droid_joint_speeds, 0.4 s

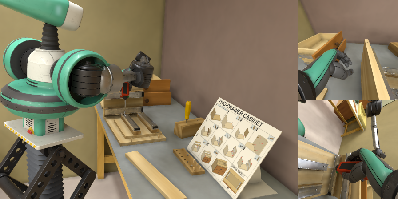R joints 88 -1 -80 48 114 -71 -97, 543 151 223, 32 24 -91, -66 75 -4, 36, tips 16 19 125, 20 70 125, 4 70 125, -12 69 121, -29 64 109. L joints 59 52 -55 64 107 -39 -4, 657 307 165, 14 -58 -80, -98 0 -17, 12, tips 16 -33 125, 24 -61 125, 7 -60 125, -10 -40 66, -21 -39 60. Torso joints 318. Base. Camera -508 -983 646, 71 64 -30, 68 -73 5

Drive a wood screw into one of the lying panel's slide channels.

[0.00, 0.00, 0.00, 0.00, 0.00, 0.00, 0.00, 0.78, -0.002, 0.000, -0.002, 0.000, 0.000, 0.000, 0.000, 0.000, 0.000, 0.000, 0.000, 0.000, 0.000, 0.000, 0.000, 0.00, 0.00, 0.00, 0.00, 0.00, 0.00, 0.00, 0.87, 0.000, 0.000, 0.000, 0.000, 0.000, 0.000, 0.000, 0.000, 0.000, 0.000, 0.000, 0.000, 0.000, 0.000, 0.000, 0.000, 0.000, 0.000, 0.000]
